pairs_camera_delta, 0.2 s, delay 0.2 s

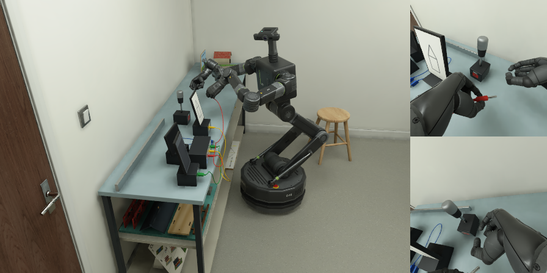R -57 -325 2467, -1 91 -42, -92 15 35, 9, tips 17 30 107, 18 64 108, 7 44 74, -10 40 66, -21 39 59. L 32 -280 2432, -21 46 86, 79 -44 42, 0, tips 15 -36 124, 16 -57 125, 6 -45 63, -10 -43 56, -22 -42 50. Base. Camera 1078, -5 -88 -47

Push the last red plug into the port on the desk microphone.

R: position x=-25 y=+17 z=-7 rotation rx=-0.3 ry=-7.2 rz=+16.7 grip=+1 thumb thumb_x=+0 thumb_y=+0 thumb_z=+0 index index_x=+0 index_y=+0 index_z=+0 middle middle_x=+0 middle_y=+0 middle_z=+0 ring ring_x=+0 ring_y=+0 ring_z=+0 little little_x=+0 little_y=+0 little_z=+0 | L: position x=-20 y=+38 z=+4 rotation rx=+0.5 ry=-14.1 rz=-3.7 thumb thumb_x=+5 thumb_y=-25 thumb_z=-11 index index_x=+5 index_y=+27 index_z=-14 middle middle_x=+0 middle_y=+0 middle_z=+0 ring ring_x=+0 ring_y=+1 ring_z=+0 little little_x=+1 little_y=+0 little_z=+0 | base forward=+0 left=+0 turn_left=+0.0
